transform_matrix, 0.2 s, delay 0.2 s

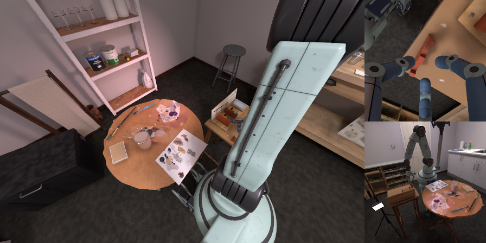R 25 -304 76, 0 0 -100, 12 -99 0, 35, tips 0 -25 147, 22 12 147, -22 13 146. Base. Head -45 55. Camera 31 159 665, 40 -40 -82, -71 -71 0
matrix: 0.993 0.120 0.004 0.025 0.120 -0.993 0.004 -0.304 0.004 -0.004 -1.000 0.076; gripper: 0.035; thumb: 0.000 -0.025 0.147; index: 0.022 0.012 0.147; middle: -0.022 0.013 0.146
base: 0.000 0.000 0.000
head: -0.785 0.961

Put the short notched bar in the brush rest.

matrix: 0.992 0.124 -0.002 0.020 0.124 -0.992 0.002 -0.306 -0.002 -0.002 -1.000 0.064; thumb: 0.000 -0.026 0.146
head: -0.783 0.961
